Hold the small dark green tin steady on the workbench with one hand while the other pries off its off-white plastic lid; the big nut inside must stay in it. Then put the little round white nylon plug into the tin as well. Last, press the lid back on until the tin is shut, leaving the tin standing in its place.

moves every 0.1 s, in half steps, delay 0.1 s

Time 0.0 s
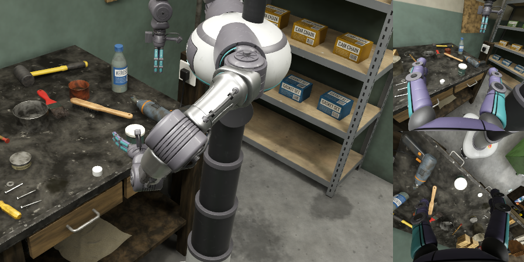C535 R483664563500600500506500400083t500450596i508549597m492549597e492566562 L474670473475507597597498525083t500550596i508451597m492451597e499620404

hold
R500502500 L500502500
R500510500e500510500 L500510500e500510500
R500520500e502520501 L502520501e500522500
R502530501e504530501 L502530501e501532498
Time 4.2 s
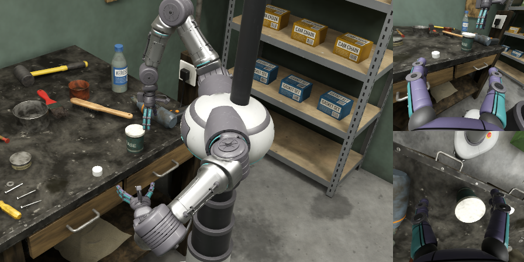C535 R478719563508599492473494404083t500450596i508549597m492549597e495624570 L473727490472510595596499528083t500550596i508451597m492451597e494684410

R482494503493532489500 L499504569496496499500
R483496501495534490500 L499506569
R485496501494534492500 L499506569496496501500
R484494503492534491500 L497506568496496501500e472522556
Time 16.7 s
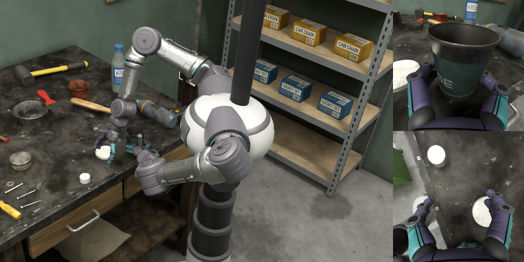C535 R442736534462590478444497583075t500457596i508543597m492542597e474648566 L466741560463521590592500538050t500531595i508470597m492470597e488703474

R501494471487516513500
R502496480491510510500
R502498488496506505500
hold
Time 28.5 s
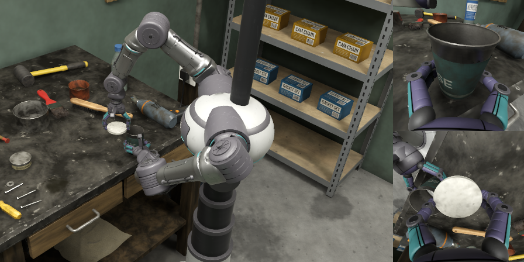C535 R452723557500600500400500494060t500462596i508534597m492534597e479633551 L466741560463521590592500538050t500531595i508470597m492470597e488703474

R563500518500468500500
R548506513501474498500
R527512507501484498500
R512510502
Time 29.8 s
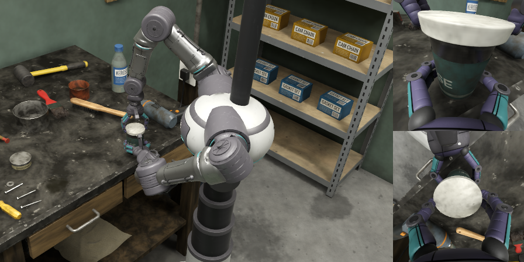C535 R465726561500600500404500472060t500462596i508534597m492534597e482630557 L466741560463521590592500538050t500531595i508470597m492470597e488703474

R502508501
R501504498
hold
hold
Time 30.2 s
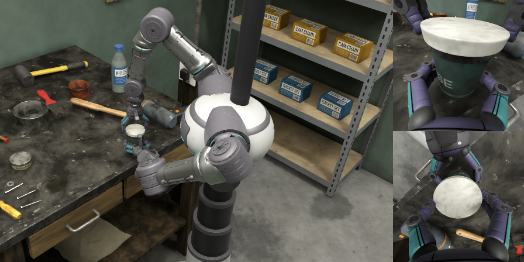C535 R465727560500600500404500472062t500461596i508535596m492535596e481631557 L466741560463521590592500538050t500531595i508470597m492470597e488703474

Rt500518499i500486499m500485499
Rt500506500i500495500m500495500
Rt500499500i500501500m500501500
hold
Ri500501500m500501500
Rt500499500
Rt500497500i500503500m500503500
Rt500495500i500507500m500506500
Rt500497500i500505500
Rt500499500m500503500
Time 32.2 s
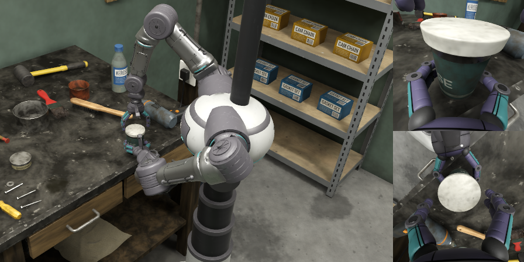C535 R466724561500600500404500472074t500457596i508542596m492542596e484628557 L466741560463521590592500538050t500531595i508470597m492470597e488703474

hold
Rt500504500i500496500m500496500
Rt500508500i500492500m500492500
Rt500510500i500489500m500489500
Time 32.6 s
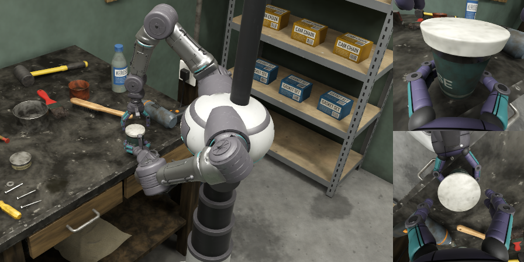C535 R466724561500600500404500472072t500458596i508541596m492541596e484628557 L466741560463521590592500538050t500531595i508470597m492470597e488703474

Rt500510500i500489500m500489500
Rt500507500i500494500m500494500
Ri500499500m500499500
Rt500505501i500491500m500491500
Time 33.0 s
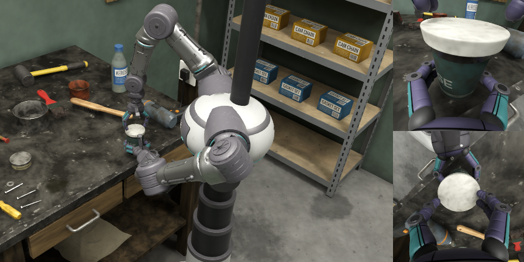C535 R466724561500600500404500472049t500469596i508529596m492529596e484628557 L466741560463521590592500538050t500531595i508470597m492470597e488703474

Rt500495500i500498500m500498500
Rt500498500
Rt500501499
R500502500t500504500
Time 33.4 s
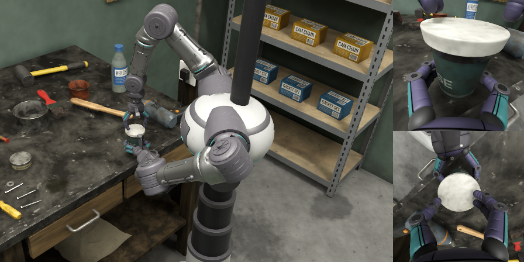C535 R466724561500600500404500472046t500468596i508526597m492526597e484628557 L466741560463521590592500538050t500531595i508470597m492470597e488703474

R500508500t500503500
R500514500
R500514500
R500514500
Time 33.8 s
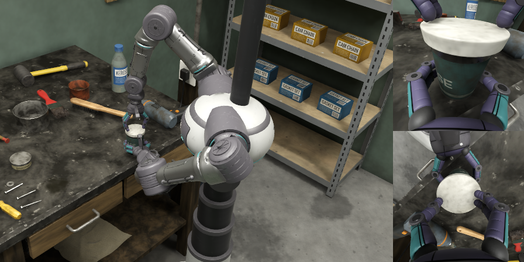C535 R466725561500600500404500472044t500472596i508527596m492527596e483629557 L466741560463521590592500538050t500531595i508470597m492470597e488703474

R500518500
R502520501i500501501m500501501
R502518501i500501502
Rm500501502
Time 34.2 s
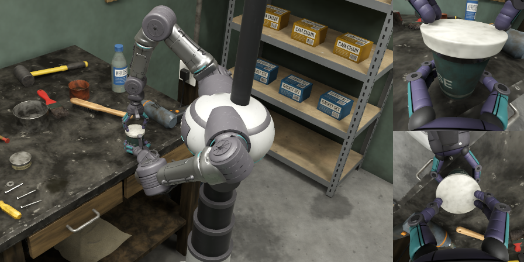C535 R466725561500600500404500472044t500471595i508527596m492527596e483630557 L466741560463521590592500538050t500531595i508470597m492470597e488703474

Rt500501501
Rt500502501
R502516501t500498502i500505502m500505502 Lt500479497i500518497m500518497
R502512501497500497500t500494502i500510502m500509502 Lt500501500i500500501m500500501
R502504501493500496500t500488501i500515501m500515501 Li500499500m500499500
R500496500489500496500t500482499i500521499m500520499
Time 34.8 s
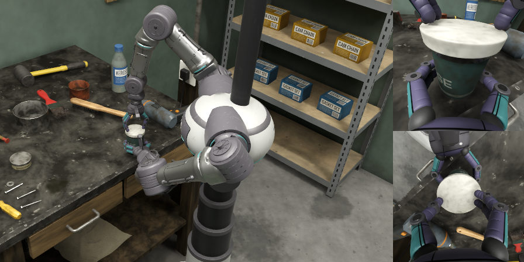C535 R466725561500600498404500472046t500471597i508529597m492528597e483629558 L466741560463521590592500538053t500533595i508468597m492468597e488703474

R499486502485500495500t500480497i500521497m500524497 Lt500501500i500501500m500501500
R501472504481500494500t500488498i500511498 Li500501500m500500499
R499466508479500493500t500494500i500504500m500506500 Lt500504500i500496500m500496500
R497466510479500493500m500499501 Lt500508500i500493500m500493500
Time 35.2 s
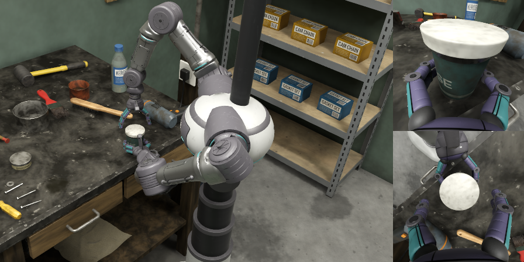C535 R466721561504599486404500472083t500450595i508550596m492552595e487628565 L466741560463521590592500538056t500534595i508467597m492468596e488703474

R496468513477500493500i500499501m500496502 L504498493t500510500i500490500m500490500
R495468517477500493500 L508496482t500510500i500489500m500489500
R495470522478500495500 L512492468t500509501i500490500m500489500
R495472523478500495500 L515490459
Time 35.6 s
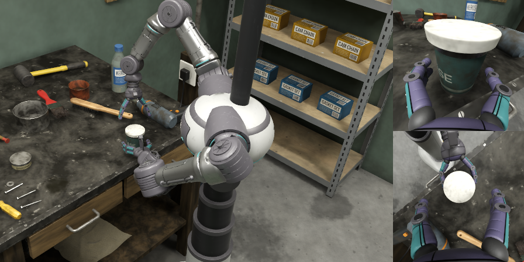C535 R465714564509595470404500472083t500450596i508550597m492550597e493628575 L467741557463521590592500538079t500546596i508455597m492456597e487703472

R495474523477500493500 L519486454t500503500
R493474523479500493500 L521478448
R493476521483500495500 L522468446
R495480517485500495500 L521458448e472458457
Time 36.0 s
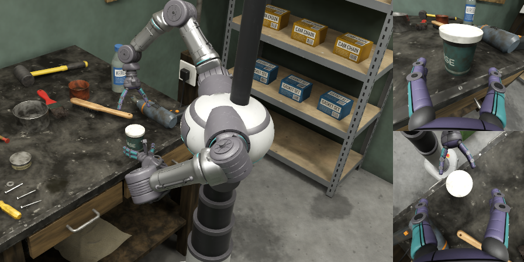C535 R463708569513588455404500472083t500450596i508550597m492550597e497631582 L471737547463521590592500538083t500550596i508451597m492450597e482700462

R496486511489500496500 L518460457e476456471
R498490508492500498500 L514470471e483466482
R498494506496500499500 L507482483e490480491
L502492492
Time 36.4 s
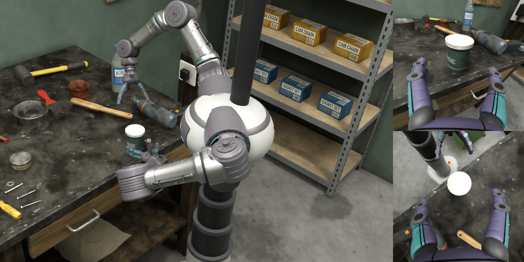C535 R462705571516584448404500472083t500450596i508550597m492550597e498634585 L474729539463521590592500538083t500550596i508451597m492450597e477692455

hold
hold
hold
hold
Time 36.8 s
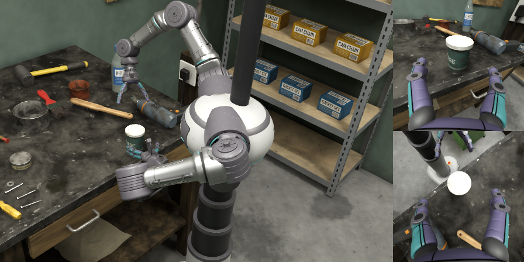C535 R462705572516584448404500472083t500450596i508550597m492550597e498634585 L474729538463521590592500538083t500550596i508451597m492450597e476691454

hold
hold
hold
hold
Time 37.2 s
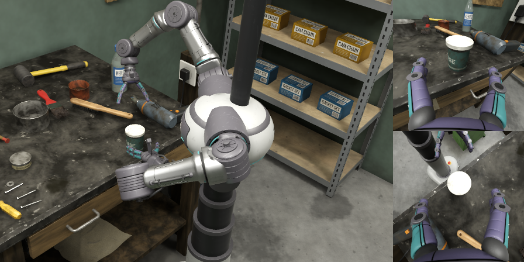C535 R462705572516584448404500472083t500450596i508550597m492550597e498634585 L474729538463521590592500538083t500550596i508451597m492450597e476691454

done
